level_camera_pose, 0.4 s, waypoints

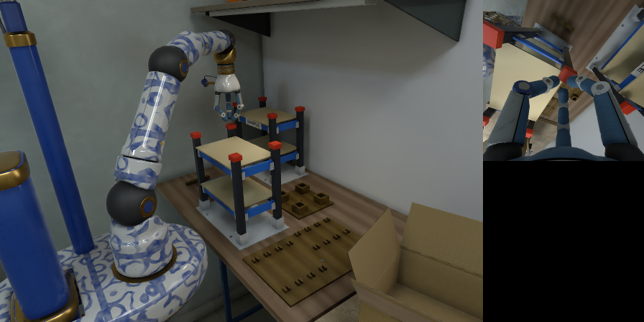R -65 327 1159, -1 100 0, 84 1 54, 14, tips 0 -16 146, 13 7 146, -13 7 146. Base. Camera 649, -3 40 92, 100 7 0
R484582540499600500584501554014t500500500i500500500m500500500 B500500500

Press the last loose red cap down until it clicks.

R478576519499600500584501554065t500474501i524514500m476514500
